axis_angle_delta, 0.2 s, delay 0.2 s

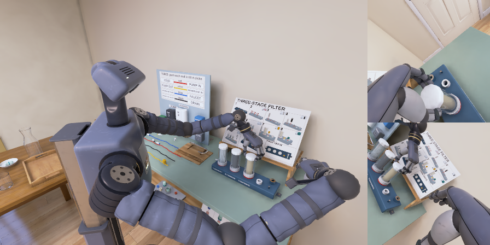R 697 -141 261, 29 31 -91, 22 90 38, 96, tips 15 -12 123, 21 106 124, 4 106 125, -13 107 122, -28 104 102. L 647 159 168, -1 1 -100, -63 78 1, 46, tips 17 -14 125, 24 -75 125, 6 -76 125, -10 -41 58, -21 -40 53. Base. Camera 213 -602 742, 9 91 -41, 99 -12 -3

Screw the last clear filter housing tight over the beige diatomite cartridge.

right position: 0.1 0.0 -0.1; rotation: -0.23 0.97 0.01 0.1
left position: 0.2 0.1 -0.1; rotation: 0.00 0.00 -1.00 45.3; gripper: 3.1; thumb: -0.3 -1.9 -0.4; index: 0.0 0.9 -0.2; middle: 0.0 0.8 -0.3; ring: 0.0 -0.2 -0.2; little: 0.0 0.0 -0.1
base: 0.0 0.0 0.0
